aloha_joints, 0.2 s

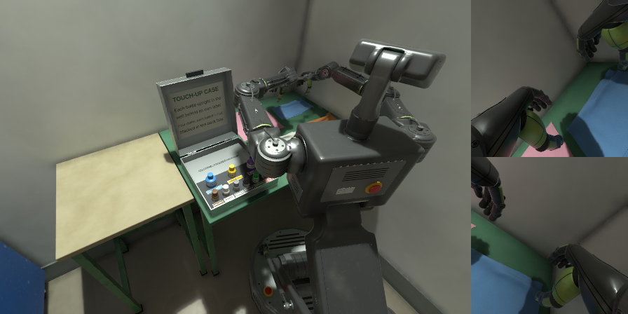R joints 87 24 -80 52 71 -43 13, 751 -158 900, 26 6 -96, 91 31 27, 64, tips 15 7 125, 21 87 126, 4 87 125, -12 87 122, -27 89 109. L joints 97 9 -97 65 51 -65 69, 687 15 907, 23 5 -97, -97 -3 -23, 64, tips 15 -7 124, 21 -86 126, 4 -87 125, -12 -87 122, -28 -89 109. Torso joints 295. Base. Camera -419 386 1497, 73 -9 -68, -13 -99 -1
[1.685, 0.149, -1.698, 1.131, 0.888, -1.141, 1.207, 0.67, 0.015, -0.007, 0.124, 0.021, -0.086, 0.126, 0.004, -0.087, 0.125, -0.012, -0.087, 0.122, -0.028, -0.089, 0.109, 1.520, 0.422, -1.405, 0.903, 1.244, -0.755, 0.221, 0.67, 0.015, 0.007, 0.125, 0.021, 0.087, 0.126, 0.004, 0.087, 0.125, -0.012, 0.087, 0.122, -0.027, 0.089, 0.109, 0.295, 0.000, 0.000, 0.000]

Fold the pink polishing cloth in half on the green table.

[1.699, 0.151, -1.680, 1.118, 0.939, -1.165, 1.158, 0.75, 0.015, -0.002, 0.124, 0.021, -0.091, 0.126, 0.004, -0.091, 0.125, -0.012, -0.091, 0.122, -0.028, -0.093, 0.108, 1.540, 0.422, -1.389, 0.897, 1.296, -0.823, 0.172, 0.74, 0.015, 0.003, 0.125, 0.021, 0.091, 0.126, 0.004, 0.091, 0.125, -0.012, 0.091, 0.122, -0.028, 0.092, 0.108, 0.295, 0.000, 0.000, 0.000]
